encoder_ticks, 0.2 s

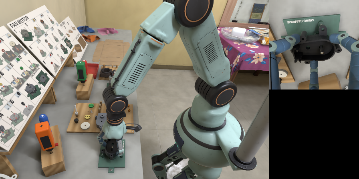R joints -15 22 123 -4 27 -37, 374 104 58, 0 1 -100, 58 82 1, 64, tips 0 -38 146, 34 21 146, -36 20 147. Torso joints 276. Base. Camera 357 527 671, -9 -80 -60, -100 5 8
1882,2302,3444,2007,2360,1627,64,0,-38,146,34,21,146,-36,20,147,276,0,0,2048

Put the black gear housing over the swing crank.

1883,2320,3446,2005,2340,1622,49,0,-27,144,18,14,142,-19,12,142,276,0,0,2048
